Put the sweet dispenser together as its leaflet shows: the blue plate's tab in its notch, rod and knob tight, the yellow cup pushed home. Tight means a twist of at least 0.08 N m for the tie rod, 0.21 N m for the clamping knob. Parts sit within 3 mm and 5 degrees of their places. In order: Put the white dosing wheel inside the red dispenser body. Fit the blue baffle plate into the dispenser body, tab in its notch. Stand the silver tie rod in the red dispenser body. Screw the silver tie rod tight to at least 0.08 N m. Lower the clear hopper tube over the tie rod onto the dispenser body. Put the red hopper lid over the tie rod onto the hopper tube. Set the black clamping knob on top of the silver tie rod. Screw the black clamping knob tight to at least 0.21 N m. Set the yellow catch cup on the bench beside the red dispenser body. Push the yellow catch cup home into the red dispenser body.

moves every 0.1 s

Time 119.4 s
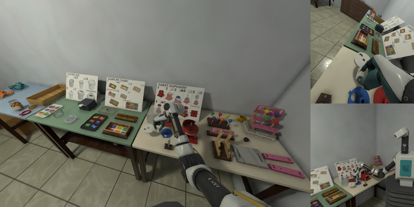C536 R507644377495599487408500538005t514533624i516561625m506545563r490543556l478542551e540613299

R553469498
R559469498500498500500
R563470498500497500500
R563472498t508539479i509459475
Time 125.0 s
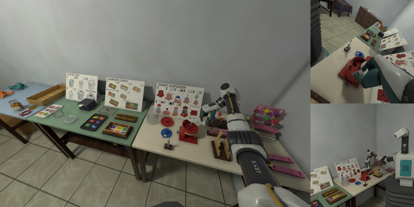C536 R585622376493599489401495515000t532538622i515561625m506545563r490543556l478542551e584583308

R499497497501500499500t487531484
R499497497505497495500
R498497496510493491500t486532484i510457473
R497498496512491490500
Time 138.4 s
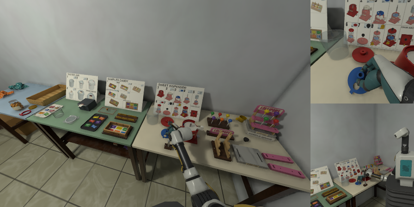C536 R525660384446582520534500594009t515528624i516559626m507544569r490540561l479540555e550630271

Rm500500497r500500497l500500498
hold
Rm500500497r500501497l500501498
hold
R499496499m500500497l500501498
R499486499
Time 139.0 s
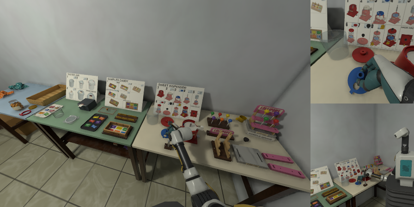C536 R525659383446582519534500594009t515528624i516559626m507544564r490541557l478541552e549630271

R499475499500502500500m500501498r500501499l500501499
R500464499500510500500
R500458498500520500500
R501455496500530500500r499502499
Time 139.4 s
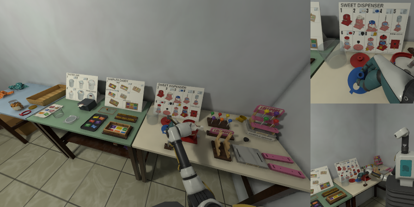C536 R526645384451582529550500586009t515528624i516559626m507545563r490542556l478542551e546630271

R502455495500536499500
R505457495500539499500
R508460497500539499500
R512463497500539500500
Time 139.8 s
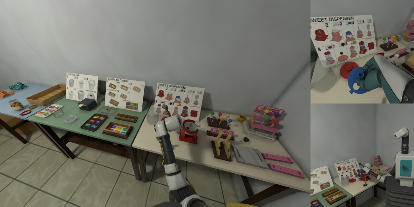C536 R529631383468582547583500556009t515528624i516559626m507545563r490543556l478542551e529628274

R517464497499539500500
R528464496499537499500
R540467495499532499500
R555476494500520499500
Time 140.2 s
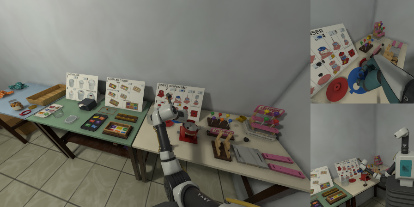C536 R543617382496583556600500506009t515528624i516559626m507545563r490543556l478542551e524621285

R564487493
R562500493500502500500
R550510494
R529517496
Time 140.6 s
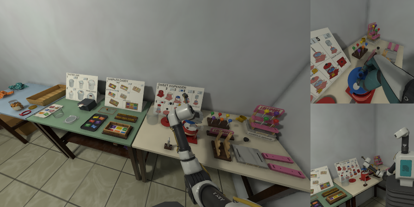C536 R565619380498583556600500502009t515528624i516560626m507545563r490543556l478542551e544623286

R511518498
R501512499
hold
hold
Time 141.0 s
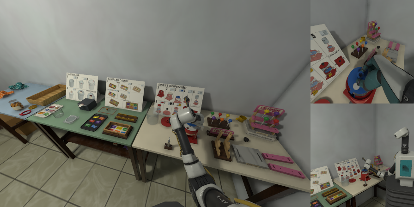C536 R567623380499583556600500503009t515528624i516559626m507545563r490543556l478542551e549625283

hold
hold
R500503499500500499500
R500507499
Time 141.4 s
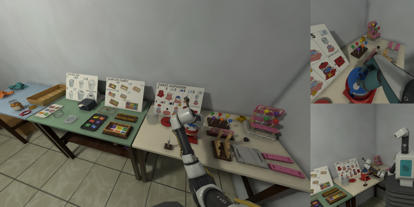C536 R567624380499583556600500503009t515528624i516559626m507545563r490543556l478542551e549625283

R499510499
R499509499
R499510499
R499511498
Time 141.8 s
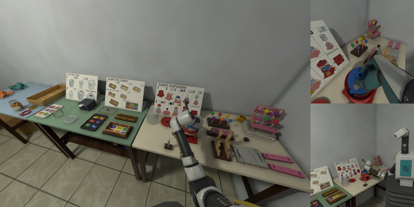C536 R567629380499583556600499502009t515528624i516559626m507545563r490543556l478542551e549626281

R499511498
R499510499
R500507499
hold
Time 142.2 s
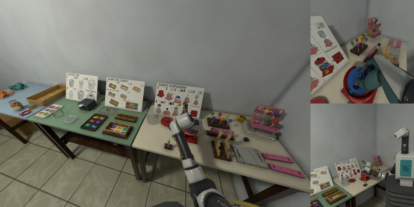C536 R567633380499583556600499503009t515528624i516559626m507545563r490543556l478542551e549627279

hold
hold
R499498499500499500500
R499499499
R499501499
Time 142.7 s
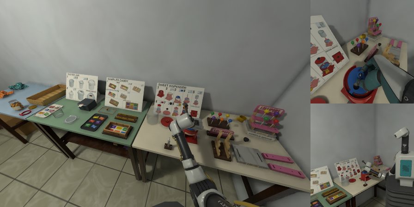C536 R567633380499583556600499503009t515528624i516559626m507545563r490543556l478542551e549627279

R499503498
R499505498
R499504499
R500502499
